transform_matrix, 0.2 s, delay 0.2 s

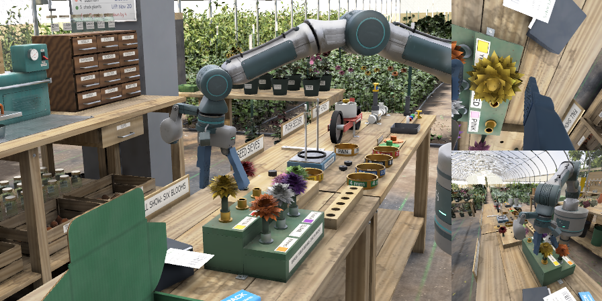R 783 171 201, 11 -5 -99, 92 -37 12, 90. Base. Camera 642 1566 613, 6 -97 -23, -100 -6 -3
matrix: 0.375 0.920 0.114 0.783 0.927 -0.372 -0.049 0.171 -0.003 0.124 -0.992 0.201; gripper: 0.090
base: 0.000 0.000 0.000

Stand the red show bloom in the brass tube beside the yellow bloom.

matrix: 0.375 0.919 0.121 0.778 0.927 -0.371 -0.054 0.116 -0.005 0.132 -0.991 0.241
